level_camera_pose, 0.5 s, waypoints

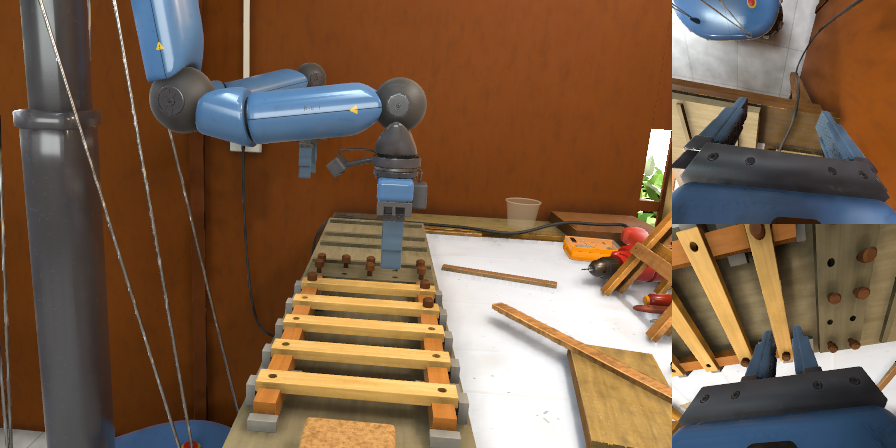R 92 247 825, 1 100 0, 9 0 100, 25. L -62 212 1436, 0 100 -1, 9 1 100, 94. Base. Camera 349, 1 24 97, 100 -4 0
R523562456501600500509500600025 L484553609500600499509501600094 B500500500

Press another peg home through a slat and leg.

R509563483501600500509500600025
